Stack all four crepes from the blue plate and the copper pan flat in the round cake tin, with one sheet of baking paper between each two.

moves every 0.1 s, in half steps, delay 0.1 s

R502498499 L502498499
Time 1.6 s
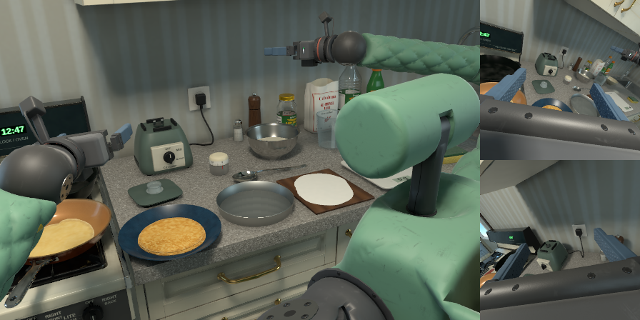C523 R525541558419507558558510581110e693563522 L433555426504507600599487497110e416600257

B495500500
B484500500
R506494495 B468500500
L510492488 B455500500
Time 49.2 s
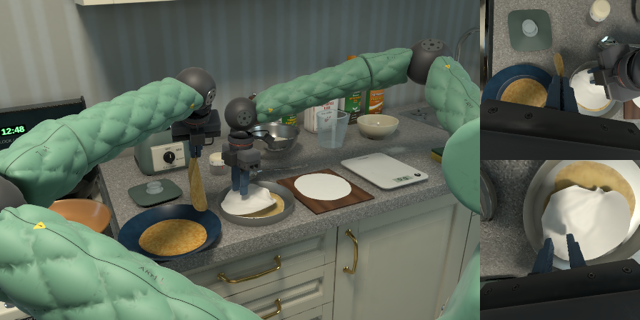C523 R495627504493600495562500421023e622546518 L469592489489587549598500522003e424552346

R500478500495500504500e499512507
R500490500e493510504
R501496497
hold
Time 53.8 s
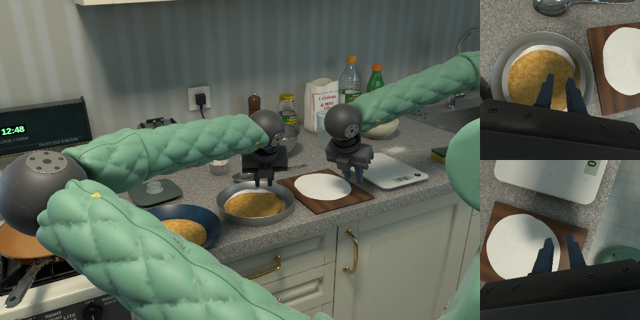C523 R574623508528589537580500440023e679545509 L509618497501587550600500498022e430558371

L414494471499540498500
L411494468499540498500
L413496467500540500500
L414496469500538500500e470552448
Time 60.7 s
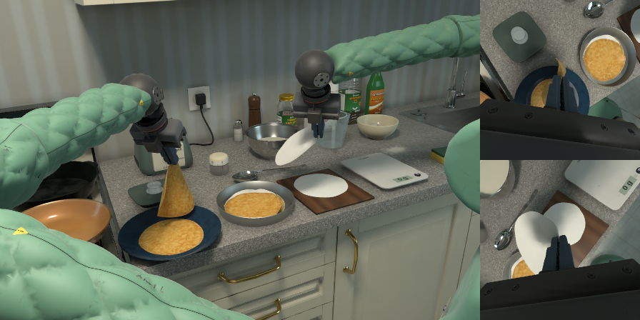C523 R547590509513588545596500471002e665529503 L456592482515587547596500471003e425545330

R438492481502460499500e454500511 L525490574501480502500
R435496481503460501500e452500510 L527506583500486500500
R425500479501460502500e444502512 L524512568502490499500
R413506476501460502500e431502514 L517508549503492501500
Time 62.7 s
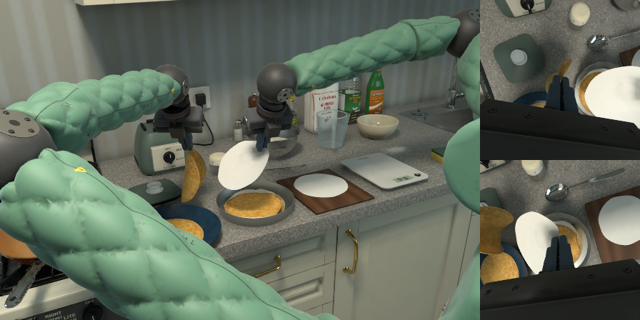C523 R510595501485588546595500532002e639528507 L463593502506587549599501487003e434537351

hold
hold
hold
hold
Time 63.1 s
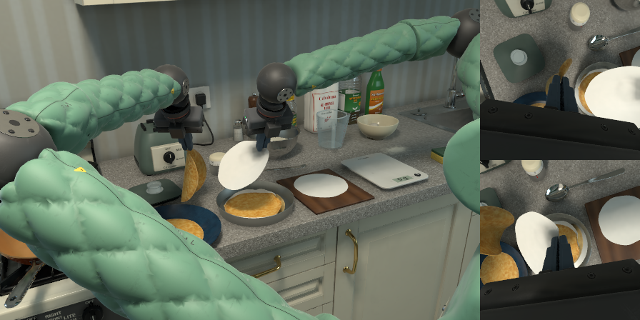C523 R510595501485588546595500532002e639528507 L463593502506587549599501487003e434537351

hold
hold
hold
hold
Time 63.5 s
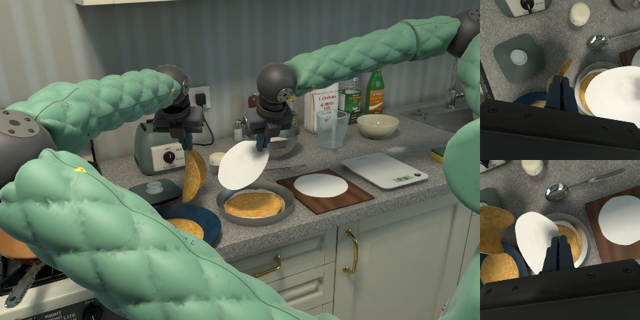C523 R510595501485588546595500532002e639528507 L463593502506587549599501487003e434537351

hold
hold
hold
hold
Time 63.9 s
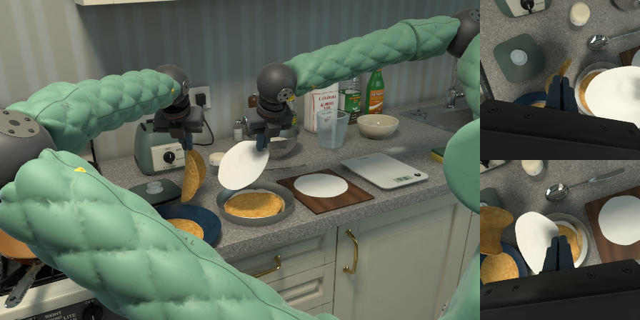C523 R510595501485588546595500532002e639528507 L463593502506587549599501487003e434537351

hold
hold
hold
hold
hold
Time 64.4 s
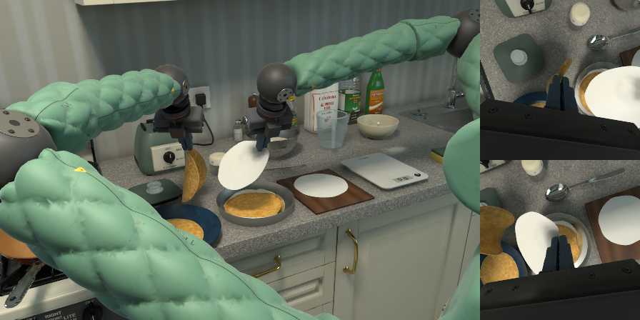C523 R510595501485588546595500532002e639528507 L463593502506587549599501487003e434537351

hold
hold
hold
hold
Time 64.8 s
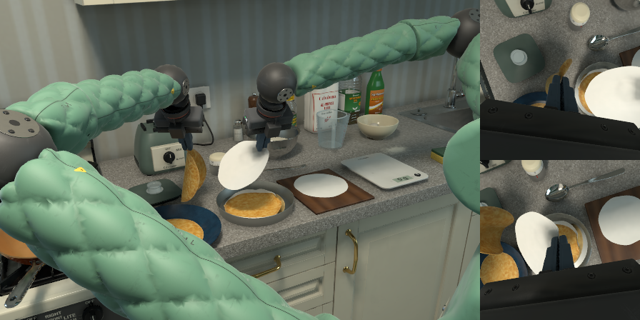C523 R510595501485588546595500532002e639528507 L463593502506587549599501487003e434537351

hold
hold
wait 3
R501524497
R502554495e478524519
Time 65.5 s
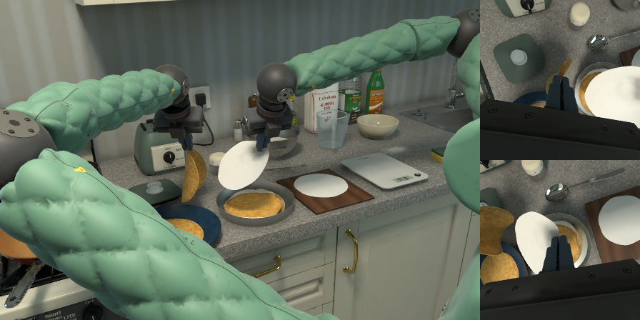C523 R510595501485588546595500532002e639528507 L463593502506587549599501487003e434537351

R502582495e473534527
R505590496e473538527
R511586499e479538526
R519574502e489536523
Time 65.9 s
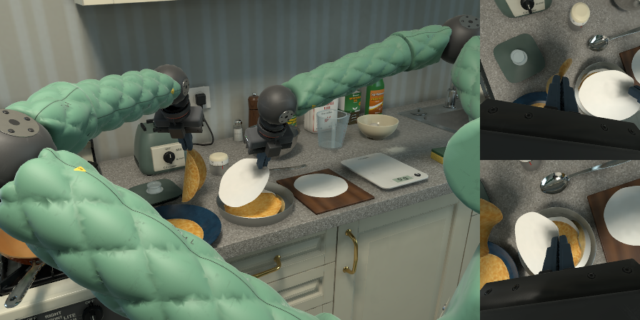C523 R510609500485587546595500532002e637533511 L463593502506587549599501487003e434537351

R520554504e496530520
R518542500e494526516
R512524501
hold
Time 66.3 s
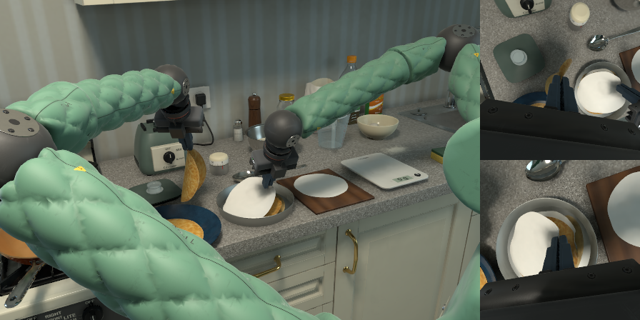C523 R514623501485587546595500532002e637538514 L463593502506587550599501487003e434536351

R501498497
hold
hold
L501496497
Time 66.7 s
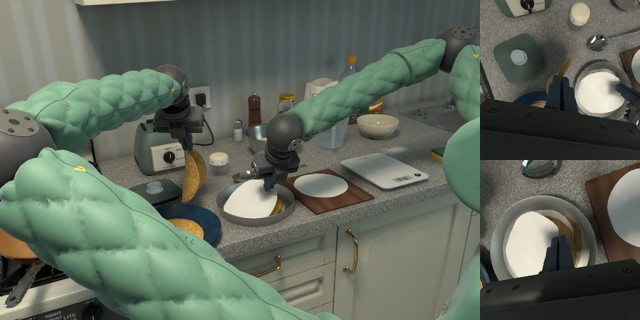C523 R514624501485588546595500532002e637539514 L463593502506587549599501487003e434536351

hold
R500504500
R501520502
R502532504500500500507
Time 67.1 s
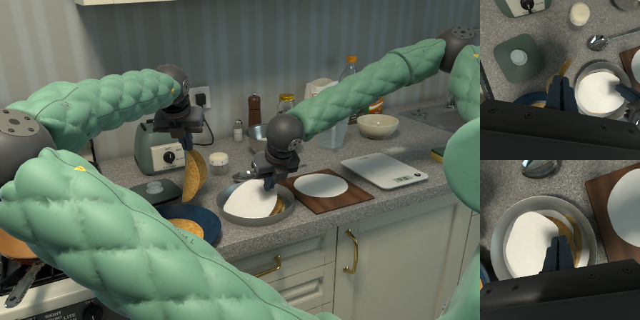C523 R514624502485588546595500532002e637539515 L463593502506587549599501487003e434536351

R504532503
R504522503500500500513
hold
R499494498
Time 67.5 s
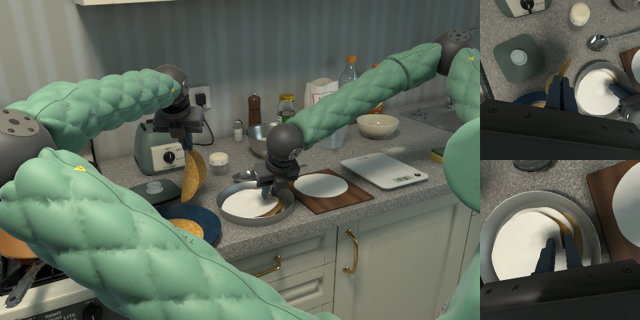C523 R515631503485588546595500532020e636541516 L463593502506587549599501487003e434536351

R500488496
R504476498e499506503 L511500495
R509458500e511500499 L532506493
R525440506500504500500e530494494 L557514490
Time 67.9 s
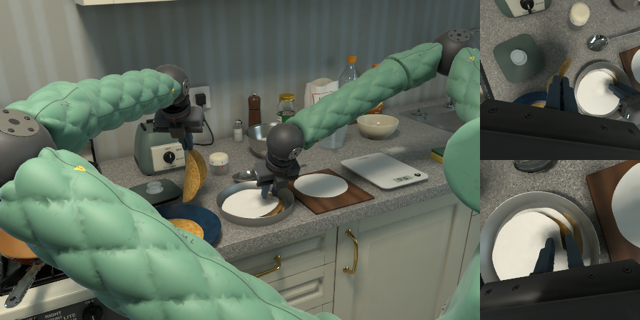C523 R515629503485588546595500532020e637541516 L463593502506587549599501487003e434536351

R551436513500508500500e554494492 L576520487
R577448520500514500500e573504495 L584528486
R595476527500520500500e580516501 L585530487
R603502530500524500503e580528503 L582538489499500498500
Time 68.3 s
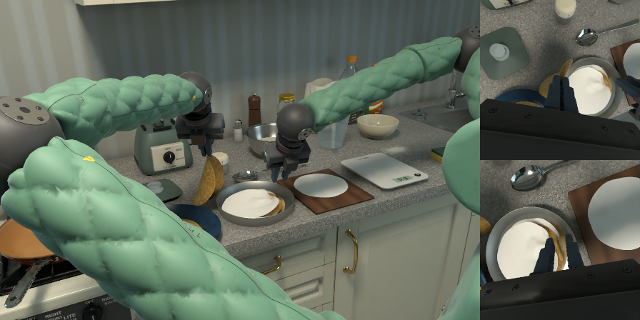C523 R524618505487588546596500527020e649539514 L477597500506587550599501487003e437533352

R603512530499526498500e581536503 L579544488
R603514528499526498500e582540500 L573548486
R604512527499526498500e586544498 L571552485e523492538
R604510525500524500500e587546495 L569552486
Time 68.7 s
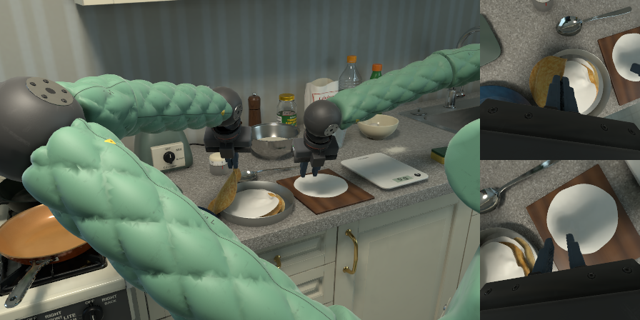C523 R545620512495588547600500509023e669546513 L493607498506587549599500487003e442529357

R599510525500522500500e581550494 L570554488
R586510521499520498500e566548494 L567558487
R562506517499516498500 L565558488
R537504508499510498500 L561558488
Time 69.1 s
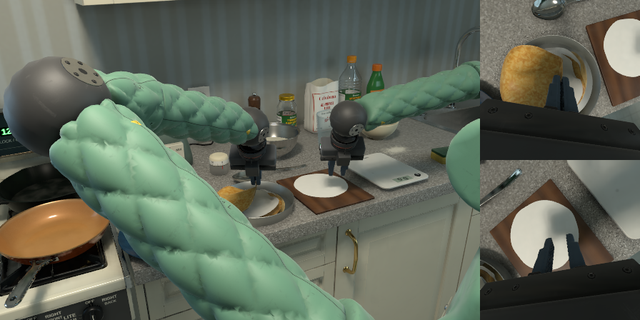C523 R565622517502588547600501494023e687556511 L508618496506587549599500487003e448526365

R516498501 L551550491
L536540491
L521530492
L511518495
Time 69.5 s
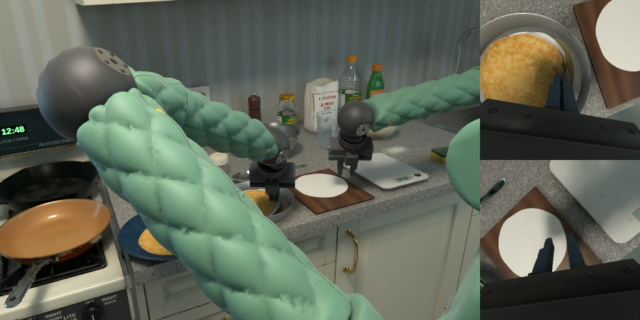C523 R571623519505588546599500490023e692559510 L518629495506587549599500487003e453525372

hold
hold
hold
L501498497
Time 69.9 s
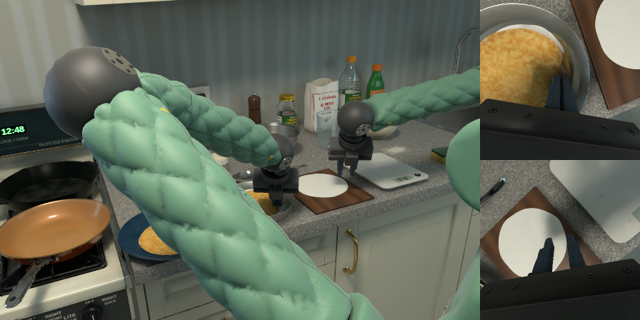C523 R571623519505588546599500489023e692559510 L520632495507587549599500487003e454525374

L501498497500500500519
L501496497
L499492498
L499488498
L497478495500496500500e503496501
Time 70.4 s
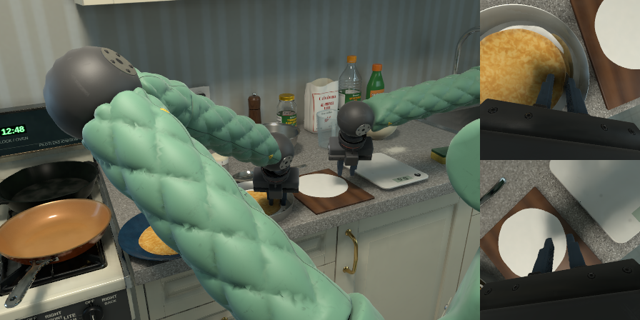C523 R571623519505588546599500489023e692559510 L520631495506587549599500487022e454525374

L491458491500490500500e508484489
L477442485502482499500e509474473
L458438474502474499500
L439450461499468498500
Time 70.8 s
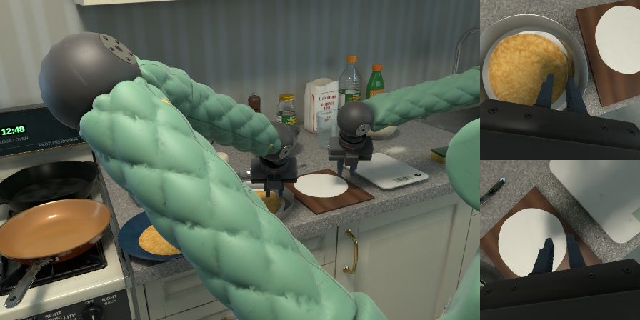C523 R571623519505588546599500489023e692559510 L516623493502587550600500495022e456520369

L426468454499464498500
L415486448499464498500e495480449
L411494445502464499500
L408494443502462499500
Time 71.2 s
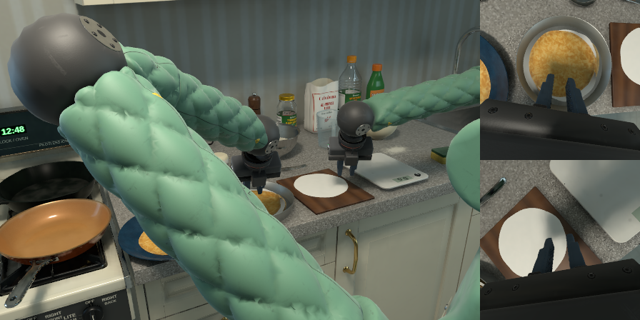C523 R570623519505588546599500489023e691558510 L501618484492587549598498520022e455514357

L408494440500462500500e460522446
L408494443499462498500e437548448
L407498441499462498500e433556448
L407500441499462498500e440554449
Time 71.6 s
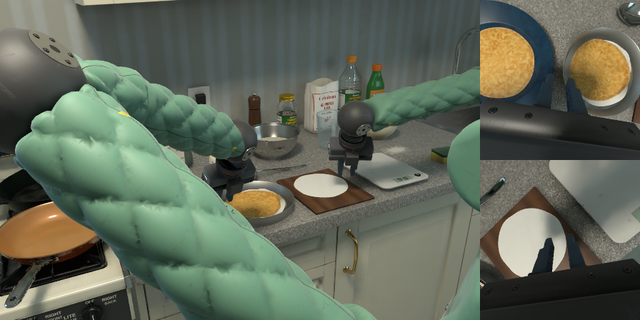C523 R571623519505588546599500489023e692559510 L482617473480587546589497545022e448517343

L409500442500462500500e445556451
L412506443500466500500e454548451
L412512443500470500500e448562448
L408518440500474500500e450564447
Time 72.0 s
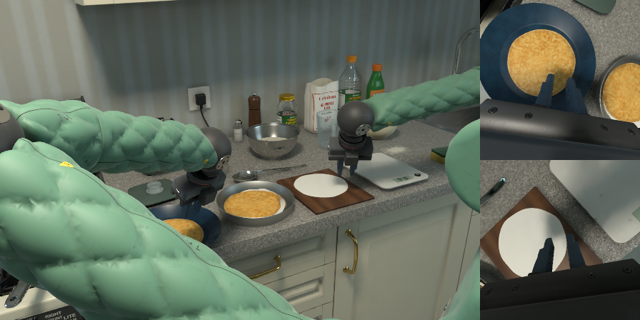C523 R571623519505588546599500489023e692559510 L464618461470587539575496566022e437527330

L412524443499476498500e450570449
R499496498 L423522451500480500500e457568457
L444518463500484500500e468554471
L466508476500490500500e484526486
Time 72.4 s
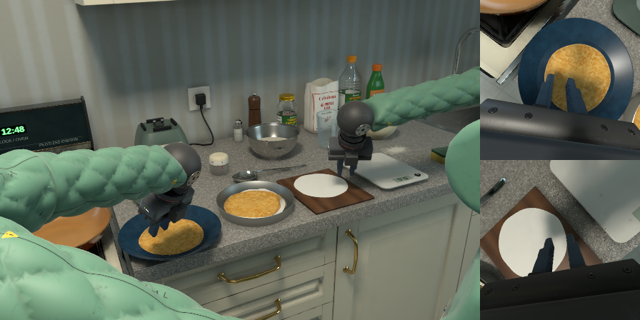C523 R570623519505588546599500489023e692559510 L446623451465587534564496577022e427540318

L488502488
L497498495
hold
hold
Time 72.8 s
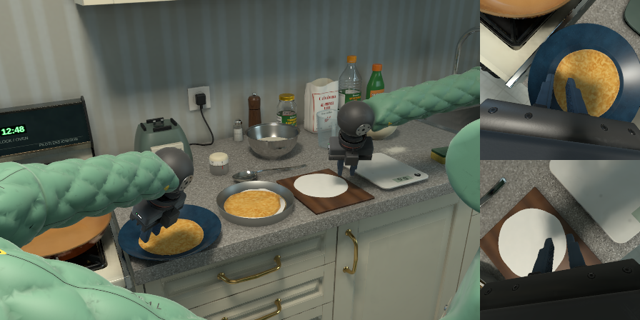C523 R571623519505588546599500489023e692559510 L444624449464587533561496579022e425543314

R500514504 L494516501
R503532510 L487534504
R503538512 L486540507
R503530510 L489530505e484532517
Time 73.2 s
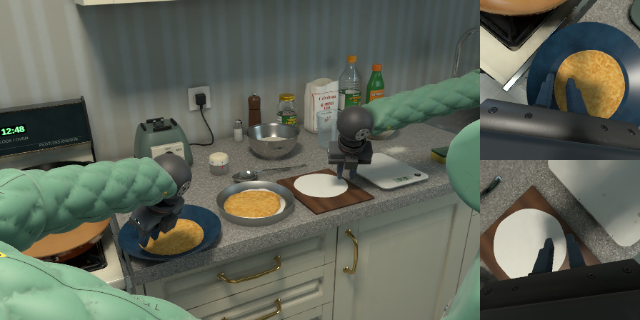C523 R571628521505588546599500489023e692560511 L442629449464587533561496579022e424545316

R503520505 L494520501e481538511
R501512502 L495512498e482538509
L497506499e488524512
R501500497 L501502502
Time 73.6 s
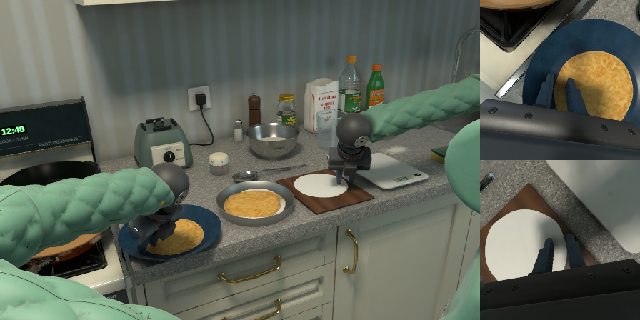C523 R571632522505588546599500489022e692562512 L440633450464587533561496579022e421551317

L504500503
L504502503
hold
hold
